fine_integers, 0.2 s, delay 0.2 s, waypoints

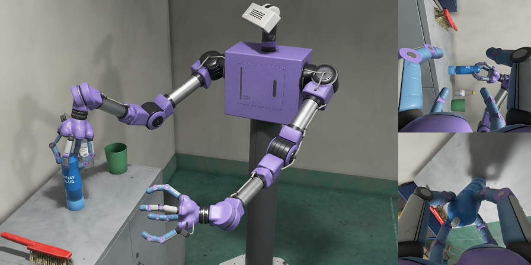R 748 -539 204, 31 -13 -94, -35 91 -24, 62, tips 0 -41 178, 41 0 178, 0 41 178, -41 0 178. L 811 -155 126, 34 -94 0, 64 23 73, 129, tips 0 75 179, 74 0 178, 0 -74 178, -74 -1 178. Camera 1932 601 1089, -81 -40 -44, -44 90 -2
74779,-53943,20379,-5643,27870,-2764,6160,0,-4061,17792,4078,-39,17825,-21,4059,17830,-4092,-21,17774,81105,-15518,12606,13447,8245,-3201,12942,0,7496,17861,7438,-16,17846,-49,-7406,17850,-7448,-61,17834

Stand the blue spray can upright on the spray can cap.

74780,-53941,20179,-5599,27793,-2650,4706,0,-2596,17200,1897,43,16944,14,2042,16984,-2093,-184,16974,81037,-15496,12596,13445,8244,-3200,12922,0,7485,17807,7478,-18,17847,-37,-7448,17851,-7426,-77,17815
